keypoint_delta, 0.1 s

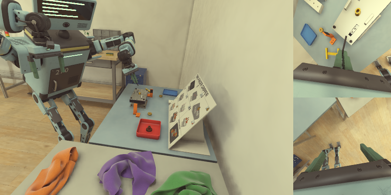R -429 238 677, 0 100 0, -50 0 -87, 110. L -56 410 1082, 43 90 -4, -87 40 -29, 4. Base. Camera 531, 3 45 89, 100 -7 0

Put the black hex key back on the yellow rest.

R500500500 L523509514474508506463518515 B500500500
